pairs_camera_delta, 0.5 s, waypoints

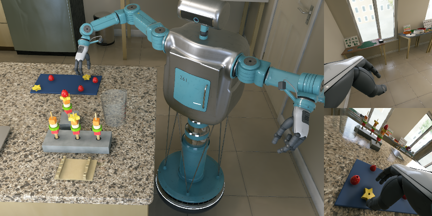R -429 -210 1742, 6 81 58, -39 56 -73, 58, tips 15 10 124, 21 83 125, 4 83 125. L 373 120 1001, -53 70 48, -12 -62 78, 14, tips 15 -27 124, 15 -67 125, 7 -44 74. Base. Camera 991, 4 -78 -62

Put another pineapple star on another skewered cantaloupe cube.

R: position x=+0 y=+10 z=+8 rotation rx=+0.4 ry=-0.4 rz=-0.3 grip=-7 thumb thumb_x=+0 thumb_y=+6 thumb_z=+0 index index_x=+0 index_y=-4 index_z=+0 middle middle_x=+0 middle_y=-3 middle_z=+0 | L: position x=+0 y=+0 z=+0 grip=+1 thumb thumb_x=+0 thumb_y=+0 thumb_z=+0 index index_x=+0 index_y=+1 index_z=+0 middle middle_x=+0 middle_y=+0 middle_z=+0 | base forward=+0 left=+0 turn_left=+0.0
